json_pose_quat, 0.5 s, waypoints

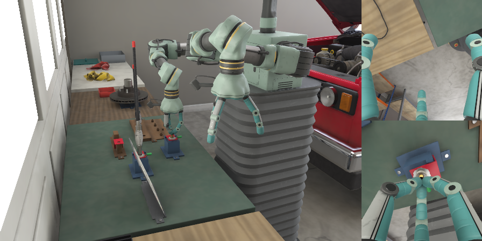R 428 -54 102, 0 0 -100, -81 -59 0, 2, tips 0 -8 147, 8 5 147, -8 4 147. L 444 443 303, 0 0 -100, 0 -100 0, 142, tips 0 82 147, 71 -41 147, -71 -41 147. Base. Camera 840 1120 617, -34 -87 -35, -93 36 0
{"right": {"position": [0.428, -0.054, 0.102], "rotation": [0.002, 0.891, -0.455, 0.001], "gripper": 0.002, "thumb": [0.000, -0.008, 0.147], "index": [0.008, 0.005, 0.147], "middle": [-0.008, 0.004, 0.147]}, "left": {"position": [0.444, 0.443, 0.303], "rotation": [0.000, 1.000, -0.001, -0.001], "gripper": 0.142, "thumb": [0.000, 0.082, 0.147], "index": [0.071, -0.041, 0.147], "middle": [-0.071, -0.041, 0.147]}, "base": [0.000, 0.000, 0.000]}

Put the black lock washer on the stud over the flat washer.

{"right": {"position": [0.428, -0.055, 0.098], "gripper": 0.000, "thumb": [0.000, 0.000, 0.142], "index": [-0.003, -0.002, 0.140], "middle": [0.003, -0.002, 0.140]}}
